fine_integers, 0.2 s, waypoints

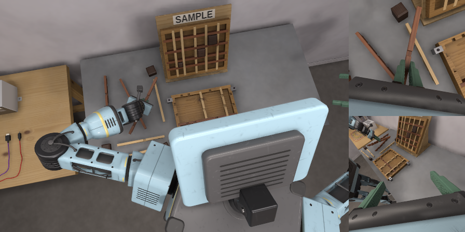R 531 -314 350, 5 82 -58, 100 -9 -3, 110. L 299 441 105, 48 4 -88, -8 -99 -10, 11. Base. Camera 59 201 1113, 21 7 -98, 32 -95 0
53083,-31390,34970,-17331,-15604,-8657,11000,29884,44088,10547,-29699,1582,-7597,1088,0,0,0

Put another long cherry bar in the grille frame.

53102,-31374,34981,-17332,-15604,-8658,11000,30212,39817,10520,-29776,5172,-7916,0,-24,-1,1
